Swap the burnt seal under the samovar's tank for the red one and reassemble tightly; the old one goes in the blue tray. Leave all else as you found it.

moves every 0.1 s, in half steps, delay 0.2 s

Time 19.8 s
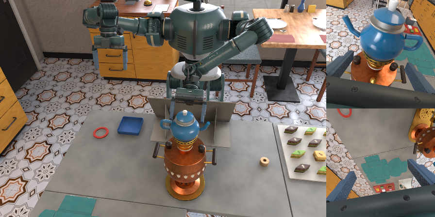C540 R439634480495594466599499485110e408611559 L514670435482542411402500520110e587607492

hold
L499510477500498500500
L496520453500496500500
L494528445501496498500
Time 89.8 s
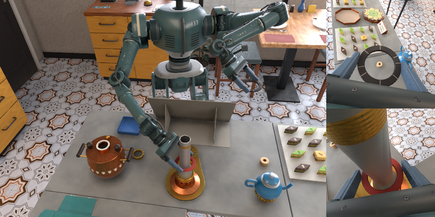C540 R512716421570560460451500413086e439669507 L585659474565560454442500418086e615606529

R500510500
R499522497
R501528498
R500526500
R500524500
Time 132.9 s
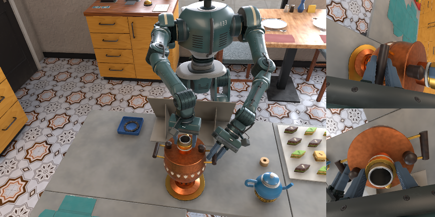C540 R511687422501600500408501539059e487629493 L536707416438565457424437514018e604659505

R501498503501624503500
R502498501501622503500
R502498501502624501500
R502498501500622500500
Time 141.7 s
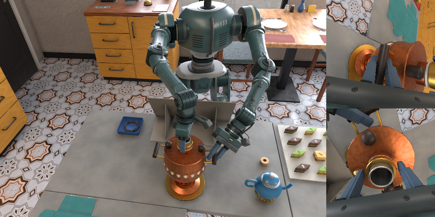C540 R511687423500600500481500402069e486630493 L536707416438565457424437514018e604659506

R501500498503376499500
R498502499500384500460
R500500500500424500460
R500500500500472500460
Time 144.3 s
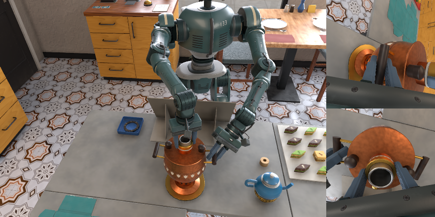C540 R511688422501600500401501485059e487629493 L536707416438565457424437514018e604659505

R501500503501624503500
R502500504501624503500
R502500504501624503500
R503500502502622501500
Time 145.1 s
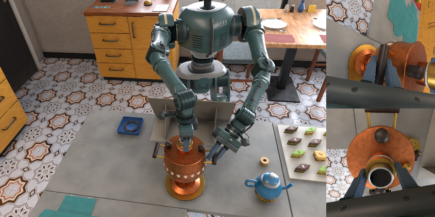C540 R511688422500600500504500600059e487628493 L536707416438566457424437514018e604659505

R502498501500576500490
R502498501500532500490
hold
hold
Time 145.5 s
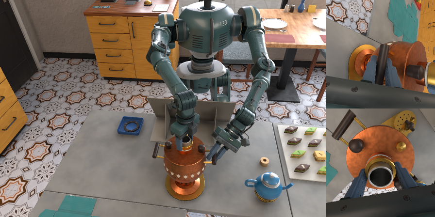C540 R511688422500600500570500571057e488628493 L536707416438566457424437514018e604659505

hold
hold
R501498503500506500517 L501508503499502497512
hold
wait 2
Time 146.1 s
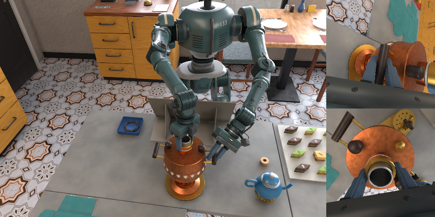C540 R511688422500600500572500570061e488627493 L536707416438566457423438514022e604659505

R498486499 L504490508
R498460499 L520472521
R500440500 L543454532499500502540
R502436501 L569450538496498499540
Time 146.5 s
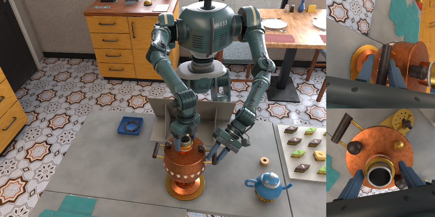C540 R511687422500600500573500568074e487627493 L537707416439566457423438515030e605659505

R502454501 L587464536492494494540e621470522
R500478500 L606488529486490488540e615470530
L621508525481486482540
L630518523478486480540
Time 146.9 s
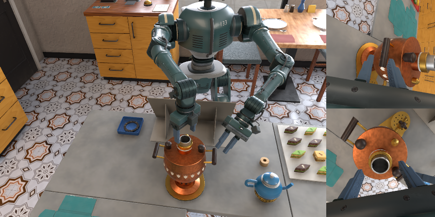C540 R511675422500600500573500568074e489622494 L549698423440566454422440515030e628655508

L631518522478486480540
L632520523478484480540
L630518523479484478540
L630516523479484478540
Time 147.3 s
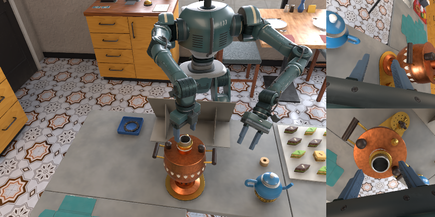C540 R511675422500600500573500568074e489622494 L576701428455564438413453515052e649651517

L631516524480482476540
L632518523480482476500
L632518523480482476500
L631518524480482476500
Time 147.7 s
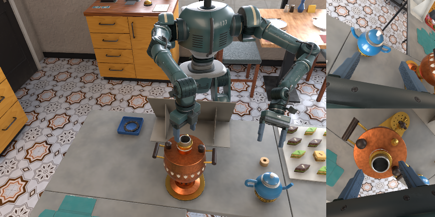C540 R511675422500600500573500568074e489622494 L603704433473559424405470510088e664654531

L628516525481482475500
L625514523483482476500
L607512520485484480500
L581510517490488483500
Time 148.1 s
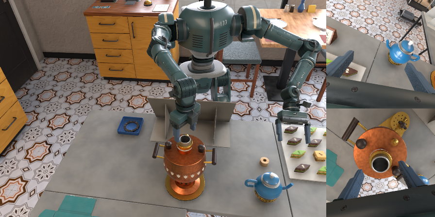C540 R511675422500600500573500568074e489622494 L630708438493550414401488500110e672658546

L549506510494494491500
L522502503498496496500
hold
hold
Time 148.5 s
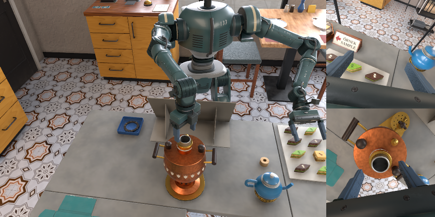C540 R511675422500600500573500568074e489622494 L648710441506543410400499493110e675659554

L500500500
hold
B500499499
B501496489
B503490473
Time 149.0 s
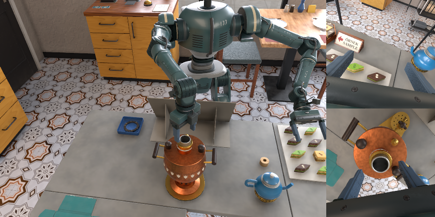C540 R511675422500600500573500568074e489622494 L649710441507543410400499492110e675659554

B505484455
B506479443
B506478438
B505480444
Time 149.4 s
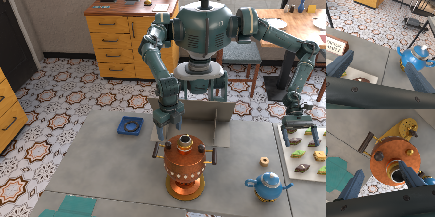C540 R492675425500600500579500561074e479622497 L631710431499543410400499501110e669659544

B504484456
B503491475
hold
hold
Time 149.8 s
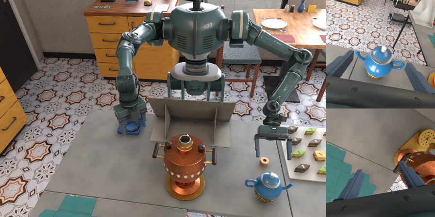C540 R460675432501600500587500549074e457622507 L598709418486543411401499516110e652659522

hold
hold
hold
hold
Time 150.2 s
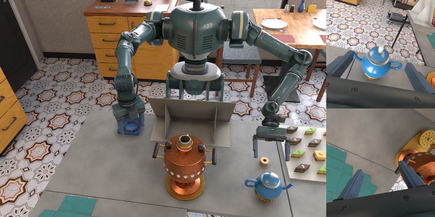C540 R460675433500600500587500549074e456622507 L598710418485543411401499516110e651659520

hold
L500522500
L500546500
L499572502
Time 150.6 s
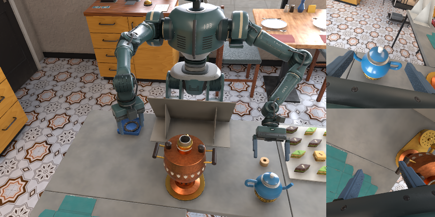C540 R460675433500600500587500549074e456622507 L598710418485543411401499516110e651659520

L500586500
L499594502
L499588502498500499500
L501570503
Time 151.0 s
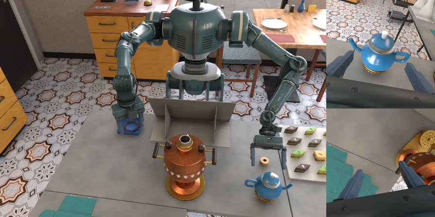C540 R459675433500600500587500549074e456622507 L598725417485543411401499516110e647667520

L501550503
L502526501
hold
hold
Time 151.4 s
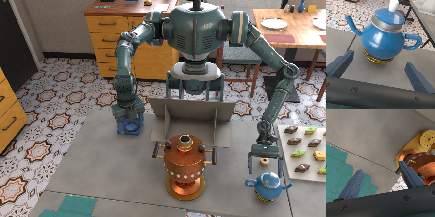C540 R459675433500600500587500549074e456622507 L598738418485542411401500516110e642677521

hold
L496508473
L492518448
L490522437
L492522441498500499500
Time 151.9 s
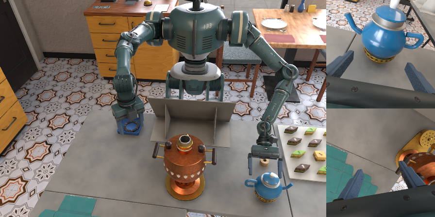C540 R459675433500600500587500549074e456622507 L598739416485542411401500516110e640678520

L493522449
L494520459
L497512476
hold
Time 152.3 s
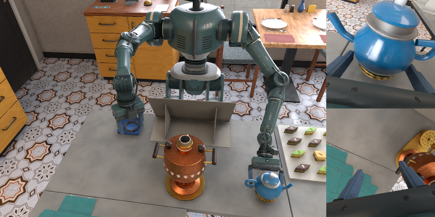C540 R459675433500600500587500549074e456622507 L596744404485542410401500516110e627684514

hold
L500500500500500500468
hold
hold
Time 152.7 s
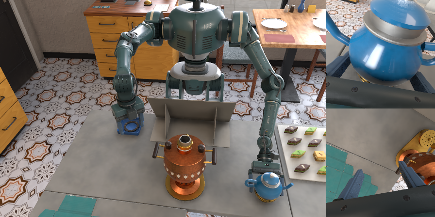C540 R459675433500600500587500549074e456622507 L595746401485541410401500516110e623686512

hold
hold
hold
hold
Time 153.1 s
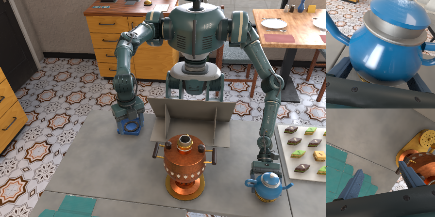C540 R459675433500600500587500549074e456622507 L595746401485542410401500516094e623686512

hold
R490496518500492500500 L498476499
R478490539500482500500 L497454498
R461480563500472500500 L489430495
R456476582500464500500 L475424495
R452474591501458498500 L455422491
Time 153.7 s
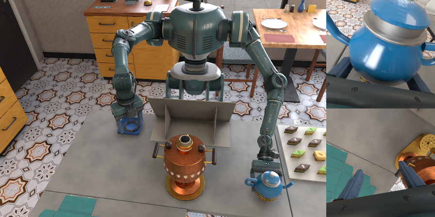C540 R458674436500600500584500554074e449618511 L595742400485542410401500516094e626682511

R450474594501456498500 L437422486
R447474595501454498500 L424422484
R447474595501456498500 L422420483
R451474590503458499500 L422420483
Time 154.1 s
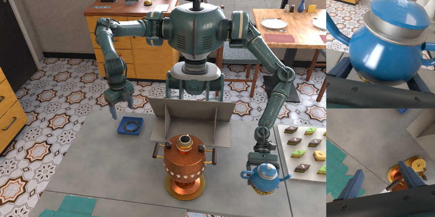C540 R448669454500600499566500575074e428611526 L586727399486542410401500516094e630671505

R456476582502462501500 L424420484
R466482564502470501500 L421420487
R476488546503478499500 L422420490
R486494524503488499500 L419420498499502502500
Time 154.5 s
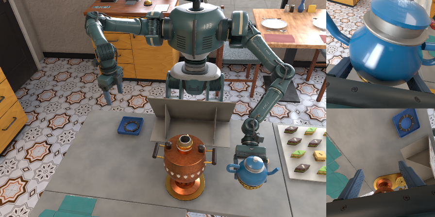C540 R438664472500600499540501591074e414610544 L570711395486542411401500516094e624663498

L421422506
L419424515
L420426521
L421428531
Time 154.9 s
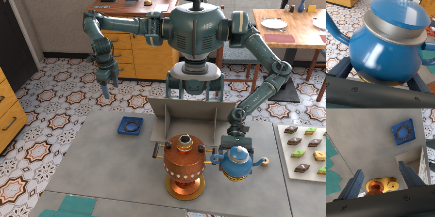C540 R435662478500600500531500595074e411611549 L554695395485542411401500517094e617656492

L422432539
L421436548
L423438552
L425440556500502500500
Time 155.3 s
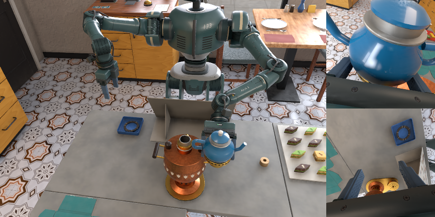C540 R435662478500600500531500595074e411611549 L537681401485542411401500517094e609650489

L428442555e459468489
L436448551
L445458542
L457480534
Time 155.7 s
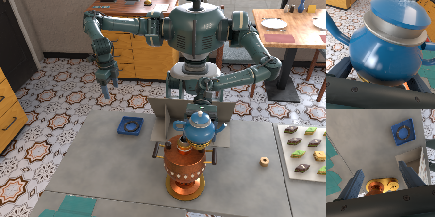C540 R435662478500600500531500595074e411611549 L522669412484543411402500518094e601645486

L470502523
L485522511
L494532505
L501522503
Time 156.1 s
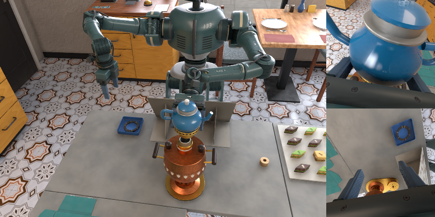C540 R435663478500600500531500595074e411611549 L512664419484542411402500518094e594643485

hold
L502498501
L500498500
hold
